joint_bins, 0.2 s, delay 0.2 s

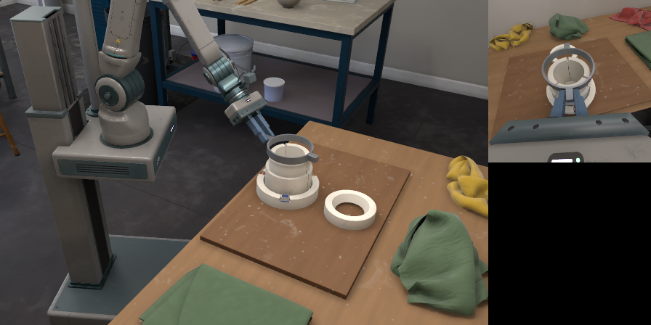R joints 16 10 9 142 -128 28 -31, 501 -135 961, 63 -43 -64, -57 -82 0, 15. Torso joints 474. Base. Camera 533 -1280 1615, -7 84 -54, 100 9 1

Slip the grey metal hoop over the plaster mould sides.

128 130 129 129 125 130 132 1 128 128 128 128
